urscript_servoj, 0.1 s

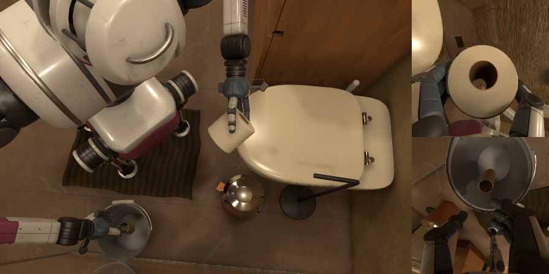R joints 33 57 121 94 45 25 10, 378 -301 313, 14 31 -94, -87 -41 -27, 48, tips 0 -33 145, 23 25 147, 0 32 146, -23 26 147. L joints 160 128 -4 134 -8 0 14, 432 210 600, 72 -57 -40, 11 -48 87, 90, tips 0 58 146, 23 -48 147, 0 -50 147, -23 -51 147. Torso joints 15. Camera 607 -61 1524, -21 18 -96, 64 77 0
servoj([0.5717, 0.9983, 2.1075, 1.6420, 0.7841, 0.4399, 0.1827]) # right
rq_move(158) # right
set_thumb([0.000, -0.033, 0.145]) # right
set_index([0.023, 0.025, 0.147]) # right
set_middle([0.000, 0.032, 0.146]) # right
set_ring([-0.023, 0.026, 0.147]) # right
servoj([2.7961, 2.2387, -0.0750, 2.3328, -0.1389, 0.0067, 0.2390]) # left
rq_move(72) # left
set_thumb([0.000, 0.058, 0.146]) # left
set_index([0.023, -0.048, 0.147]) # left
set_middle([0.000, -0.050, 0.147]) # left
set_ring([-0.023, -0.051, 0.147]) # left
set_torso([0.015])

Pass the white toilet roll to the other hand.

servoj([0.5679, 0.9610, 2.1285, 1.6680, 0.7415, 0.4930, 0.2518]) # right
rq_move(80) # right
set_thumb([0.000, -0.056, 0.145]) # right
set_index([0.023, 0.051, 0.147]) # right
set_middle([0.000, 0.054, 0.146]) # right
set_ring([-0.023, 0.052, 0.147]) # right
rq_move(102) # left
set_thumb([0.000, 0.051, 0.147]) # left
set_index([0.023, -0.045, 0.147]) # left
set_middle([0.000, -0.045, 0.147]) # left
set_ring([-0.023, -0.046, 0.147]) # left
